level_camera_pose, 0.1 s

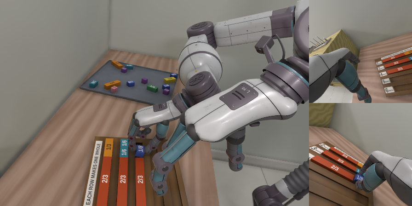R 20 486 546, -19 98 -2, -98 -19 -5, 11, tips 21 35 154, 23 78 155, 9 54 91. L 110 281 275, 0 100 0, 95 0 32, 119, tips 22 14 152, 30 -130 154, 6 -130 154. Base. Camera 543, 7 51 86, 99 -13 0
R505622386481598498402481495011t500500500i500500500m500500500 L528570319500600500595500532119t500500500i500500500m500500500 B500500500

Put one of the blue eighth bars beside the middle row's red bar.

R505624386481598498402481495009t500501500i500499500
